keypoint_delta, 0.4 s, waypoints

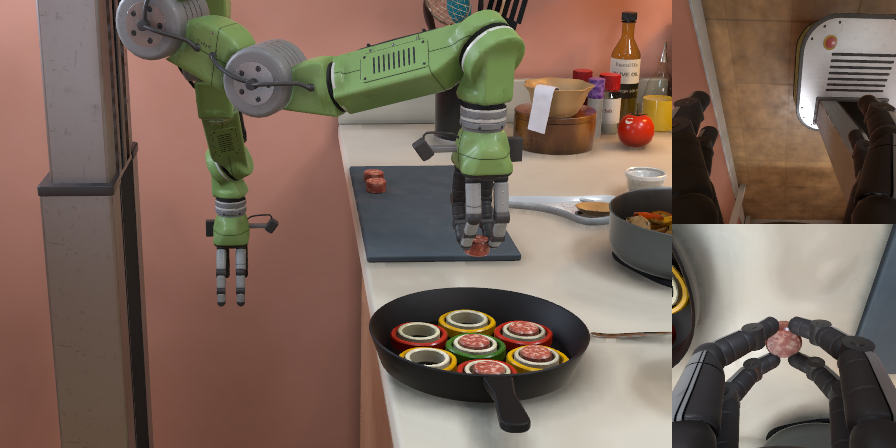R 190 465 1370, 0 100 1, -13 -1 99, 7, tips 19 -11 146, 18 12 146, -18 11 146, -18 -12 146. L -201 777 1987, 0 100 0, 4 0 -100, 126, tips 18 74 147, 18 -74 147, -18 -74 147, -18 74 147. Base. Camera 1455, 0 31 95, 100 0 0

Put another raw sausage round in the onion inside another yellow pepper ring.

R486501402499499504501500489t499502500i500496499m500496499r500505499 L500500500 B500500500
